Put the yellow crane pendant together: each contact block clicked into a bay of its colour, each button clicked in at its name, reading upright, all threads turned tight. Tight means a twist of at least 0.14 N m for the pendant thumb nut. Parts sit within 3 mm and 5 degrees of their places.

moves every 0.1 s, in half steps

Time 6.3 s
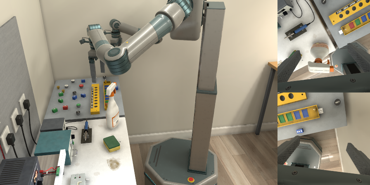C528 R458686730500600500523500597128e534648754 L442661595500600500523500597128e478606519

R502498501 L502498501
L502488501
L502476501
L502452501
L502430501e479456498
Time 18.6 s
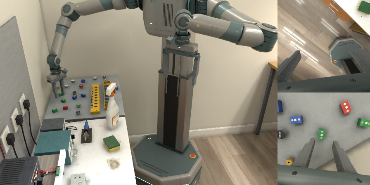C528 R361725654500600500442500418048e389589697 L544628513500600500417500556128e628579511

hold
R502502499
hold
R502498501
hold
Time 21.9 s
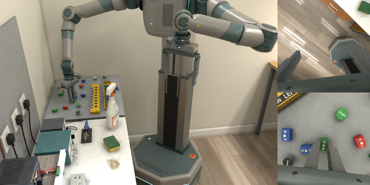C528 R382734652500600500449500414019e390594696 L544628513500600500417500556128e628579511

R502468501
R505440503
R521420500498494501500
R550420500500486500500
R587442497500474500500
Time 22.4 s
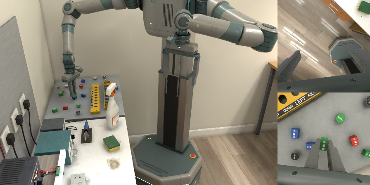C528 R387721652500600500453500412019e390587703 L544628513500600500417500556128e628579511

R618470498500464500500e500492506
R643490497500456500500
R655498496500452500500
R661498494499452498500
R660498497499452498500
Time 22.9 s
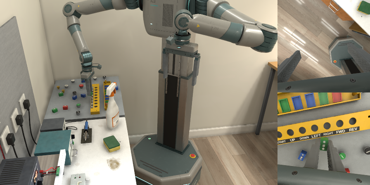C528 R417719651499600500484500401019e390589703 L544629513500600500417500556128e628580511

R656498498499454498500
R644500499500456500500
R616510497500464500500
R585520498499474498500e509548445
R550520500499486498500
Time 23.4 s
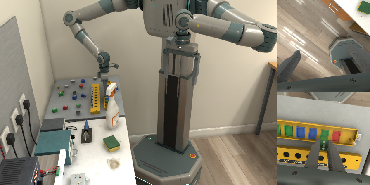C528 R443721650500600500512500401019e392600693 L545629513500600500417500556128e628579511

hold
hold
hold
hold
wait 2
R500498500
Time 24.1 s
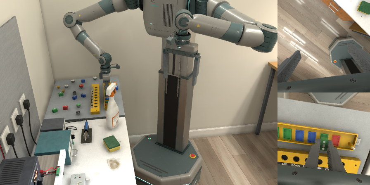C528 R445722650500600499513499401019e392602690 L545629513500600500417500556128e628579511

R498500499
hold
hold
R502498501
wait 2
R501518502
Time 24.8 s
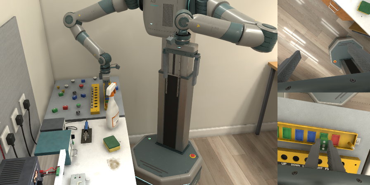C528 R445722650500600499513499401019e392602690 L545629513500600500417500556128e628579511

R499536502
R499546502
R499540502
R501530502
R501522502
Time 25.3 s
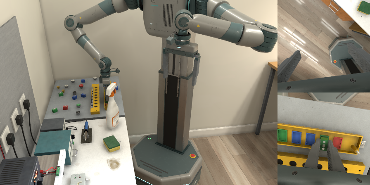C528 R444730650500600500513500401019e393606688 L545629513500600500417500556128e628579511

R502522501
R502524501
R501528502
R501534502500500500500
R501534502
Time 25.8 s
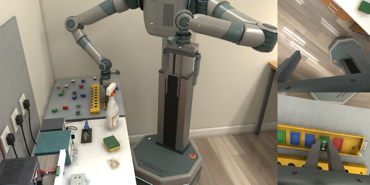C528 R444733650500600500513500401019e394608687 L545628513500600500417500556128e628579511

R501534502
hold
hold
hold
R501520502
R501510502
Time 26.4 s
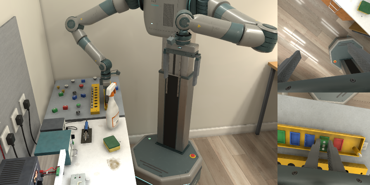C528 R444733650499600500513500401019e394608687 L545629513500600500417500556128e627580511

R501502502
R501494502
R501492502
hold
hold
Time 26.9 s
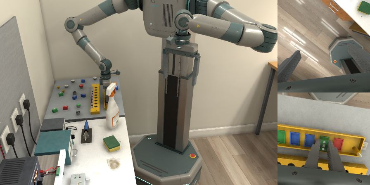C528 R444733650500600500513500401019e394608687 L544629513500600500417500556128e628580511

hold
hold
R502492501500500500510
R502492501500500500508
hold
R501498502
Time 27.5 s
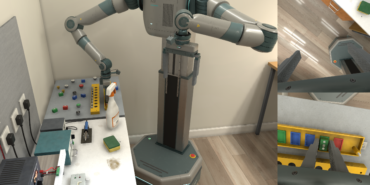C528 R444732650500600500513500401027e394608688 L545628513500600500417500556128e628579511

R501496502
R500472500
R498446499
R482424495
R460422491500502500521
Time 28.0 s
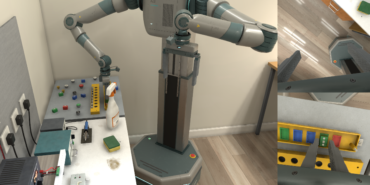C528 R443725650500600500513500401027e392603690 L545629513500600500417500556128e628579511

R425444480500504500500e479430521
R395472471
R372492463500506500500e489454512
R360498458500506500500e493466512
R356498459500508500500
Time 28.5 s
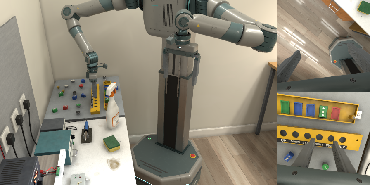C528 R421718643500600500510500400048e389591695 L545629513500600500417500556128e628579511

R355498460500506500500
R355498460500506500500
R358498457500506500500
R362498457499506502500
R372498461499506502500
